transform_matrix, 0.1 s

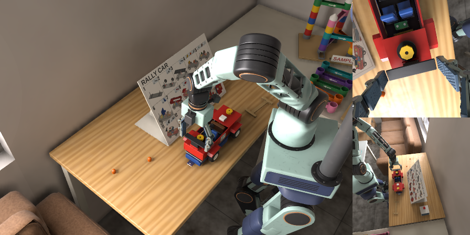R 346 10 127, 0 0 -100, -92 40 0, 101. Base. Camera 192 845 1138, 18 -66 -73, -96 -28 1
matrix: -0.397 -0.918 -0.002 0.346 -0.918 0.397 0.001 0.010 0.000 0.003 -1.000 0.127; gripper: 0.101
base: 0.000 0.000 0.000

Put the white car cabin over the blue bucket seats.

matrix: -0.397 -0.918 -0.001 0.347 -0.918 0.397 0.001 0.010 0.000 0.002 -1.000 0.137
